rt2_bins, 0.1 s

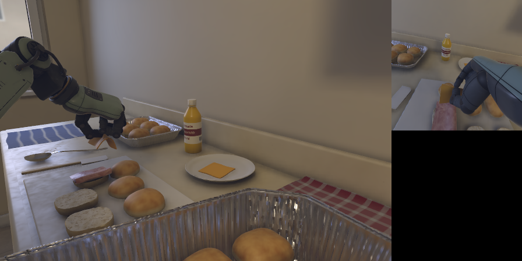R 35 770 130, -15 39 -91, 87 49 6, 0, tips 23 40 128, 26 59 130, 8 54 76, -13 52 68. Camera 366 140 320, -15 95 -26, 99 15 -2

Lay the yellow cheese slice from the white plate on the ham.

0 122 126 124 129 127 128 255 128 128 128 128 128 128 128 128 128 128 128 128
